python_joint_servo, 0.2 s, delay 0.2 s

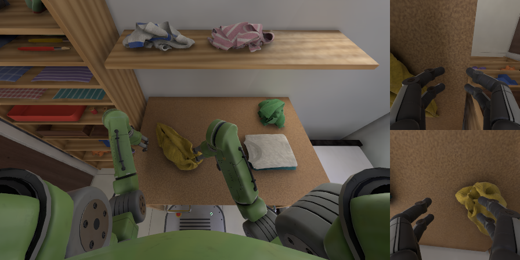R joints -28 -45 71 100 115 152 37, 359 -61 926, 20 7 -98, -29 96 1, 89, tips 18 -52 147, 18 52 147, -18 52 147, -18 -52 147. L joints 16 -27 64 77 58 -144 -49, 427 294 850, 5 0 -100, 0 100 0, 40, tips 18 28 147, 18 -28 147, -18 -28 147, -18 28 147. Torso joints 688. Base. Head 0 57. Camera 101 0 1521, 54 0 -84, 0 -100 0
right.servo_j([-0.485, -0.780, 1.246, 1.738, 2.000, 2.647, 0.639])
right.gripper.move(0.089)
right.move_thumb(0.018, -0.052, 0.147)
right.move_index(0.018, 0.052, 0.147)
right.move_middle(-0.018, 0.052, 0.147)
right.move_ring(-0.018, -0.052, 0.147)
left.servo_j([0.282, -0.479, 1.124, 1.338, 1.006, -2.507, -0.857])
left.gripper.move(0.040)
left.move_thumb(0.018, 0.028, 0.147)
left.move_index(0.018, -0.028, 0.147)
left.move_middle(-0.018, -0.028, 0.147)
left.move_ring(-0.018, 0.028, 0.147)
torso.move(0.688)
base.move(0.000, 0.000, 0.000)
head.move(-0.001, 1.000)

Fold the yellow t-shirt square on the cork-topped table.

right.servo_j([-0.465, -0.779, 1.255, 1.719, 1.998, 2.646, 0.618])
right.move_thumb(0.018, -0.053, 0.147)
right.move_index(0.018, 0.053, 0.147)
right.move_middle(-0.018, 0.053, 0.147)
right.move_ring(-0.018, -0.053, 0.147)
left.servo_j([0.271, -0.501, 1.157, 1.340, 1.013, -2.516, -0.811])
left.gripper.move(0.048)
left.move_thumb(0.018, 0.031, 0.147)
left.move_index(0.018, -0.032, 0.147)
left.move_middle(-0.018, -0.032, 0.147)
left.move_ring(-0.018, 0.032, 0.147)
